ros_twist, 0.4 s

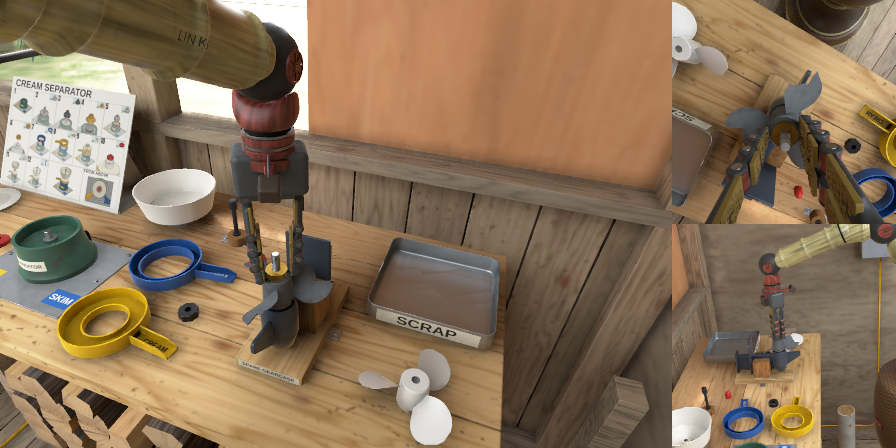R 541 -205 197, 0 0 -100, -20 98 0, 37. Camera 71 -291 579, 83 0 -55, 2 -100 3

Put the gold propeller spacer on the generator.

twist: {linear: {x: 0.001, y: 0.000, z: -0.002}, angular: {x: 0.00, y: 0.00, z: 0.00}}
gripper: {position: 0.021}
